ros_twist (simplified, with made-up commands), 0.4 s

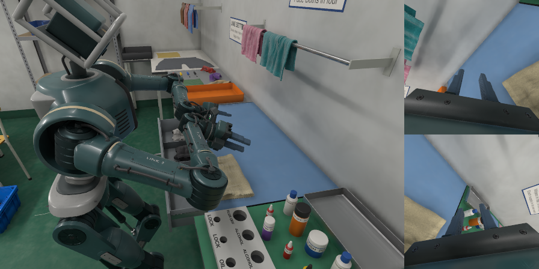R 523 -90 1014, 89 -23 -39, 27 -43 86, 36. L 520 101 1015, 89 23 -40, -27 -43 -86, 36. Base. Camera 239 -727 1472, 18 84 -52, 98 -21 0

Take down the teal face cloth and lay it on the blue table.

right_twist: {linear: {x: 0.048, y: 0.007, z: 0.047}, angular: {x: -0.44, y: -0.38, z: 0.35}}
right_gripper: {position: 0.036}
left_twist: {linear: {x: 0.048, y: 0.011, z: 0.047}, angular: {x: 0.44, y: -0.38, z: -0.35}}
left_gripper: {position: 0.036}
cmd_vel: {linear: {x: 0.000, y: 0.000}, angular: {z: 0.000}}
